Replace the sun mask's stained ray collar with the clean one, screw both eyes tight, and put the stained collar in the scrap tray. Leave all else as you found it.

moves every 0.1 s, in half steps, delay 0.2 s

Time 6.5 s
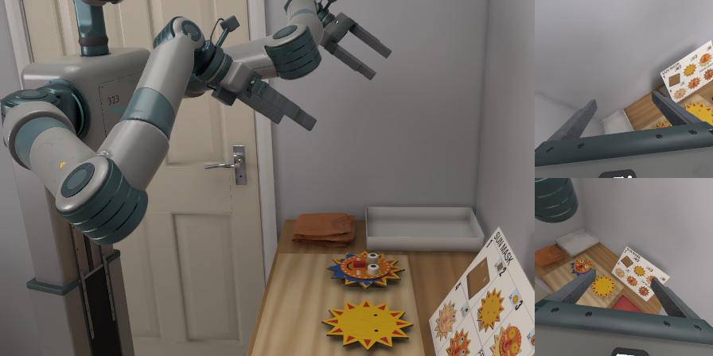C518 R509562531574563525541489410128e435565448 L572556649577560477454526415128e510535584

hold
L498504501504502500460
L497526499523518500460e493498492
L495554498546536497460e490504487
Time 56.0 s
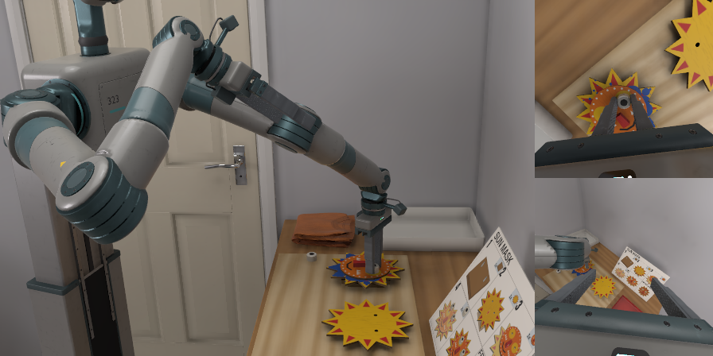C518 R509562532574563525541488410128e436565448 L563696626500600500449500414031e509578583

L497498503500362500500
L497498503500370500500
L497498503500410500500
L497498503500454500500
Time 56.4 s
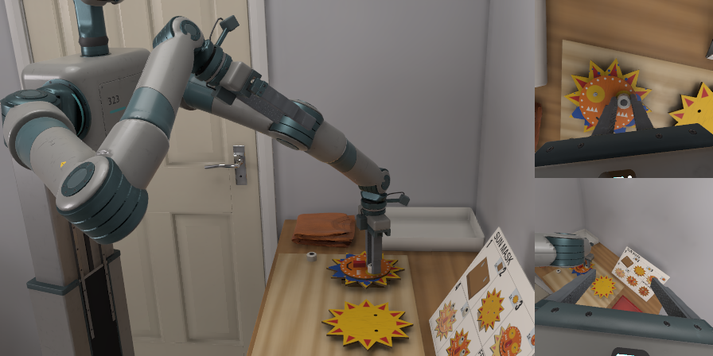C518 R509562532574563525541488410128e436565448 L563696626500600500529500404031e510576584

hold
hold
hold
L499498503500546500510e505502507
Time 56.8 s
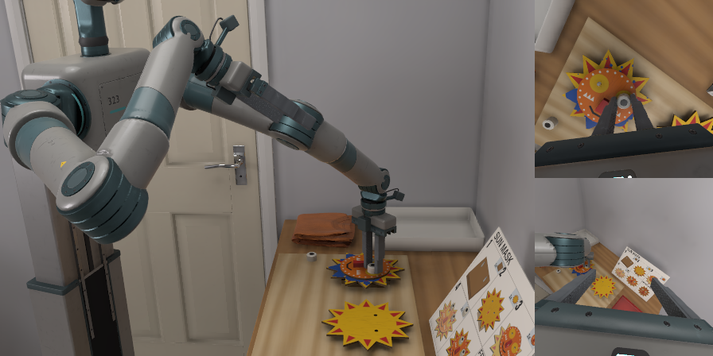C518 R509562532574563525541488410128e436565448 L563696626500600500556500417031e510576584

L499498503500594500507
L499498503500628500500
L498500501500636500500e498512501
L498500501500636500500
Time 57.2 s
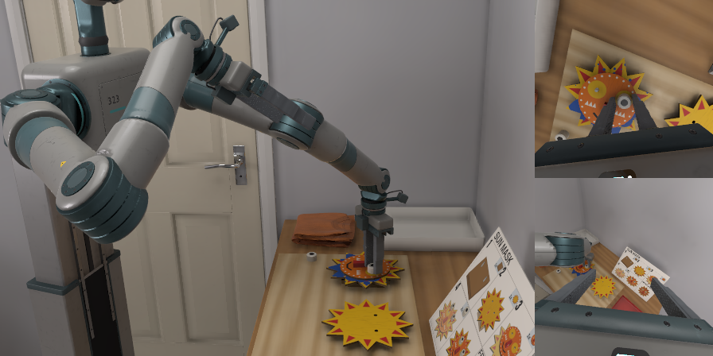C518 R509562532574563525541488410128e436565448 L563696626500600500526500403038e510576584

L498498501498636501500
L498498501498636501500e499512503
L498498501500636500500
L498498501500636500500e495510498
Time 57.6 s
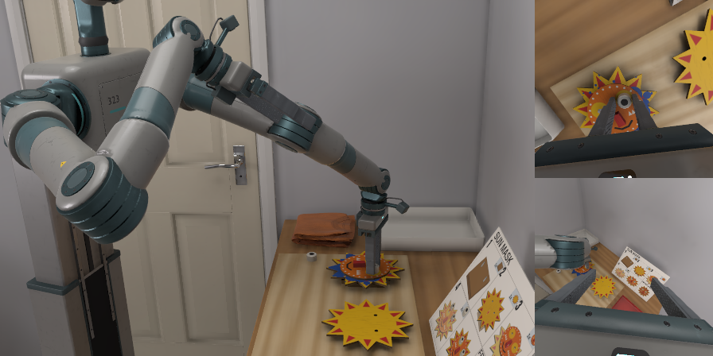C518 R509562532574563525541488410128e436565448 L563696626500600500446500416038e509578583

L498500501500636500500
L498498501498636501500e499510503
L498498501498636501500
L499498503499636498500
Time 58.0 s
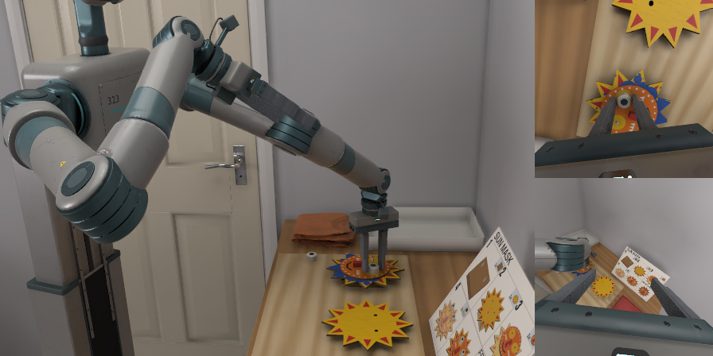C518 R509562532574563525541488410128e436565448 L563696626500600500401500483038e508579583

L499500503499636498500e496514500
L499498503500636500500
L499498503500636500500
L496498501500638500500e496516500
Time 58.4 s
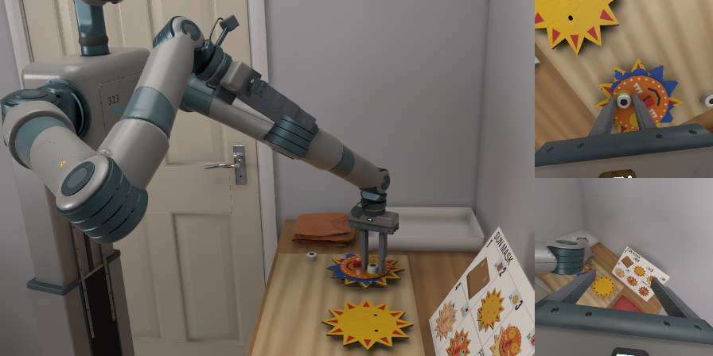C518 R509562532574563525541488410128e435565448 L563696626500600500421500562038e507581582

L498500501500638500500
L498498501500636500500
L498498501500636500500e496516501
L499498503500636500500
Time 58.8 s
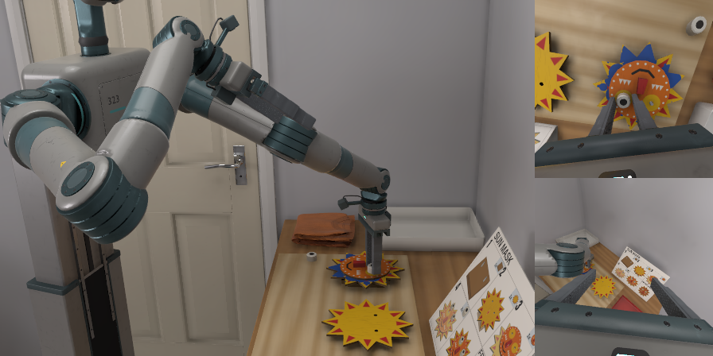C518 R509562532574563525541488410128e436565448 L563696626500600500493500600038e506583581

L499498503500636500500
L499500503500636500500e491518499
L499498503500636500500
L499498503500636500500
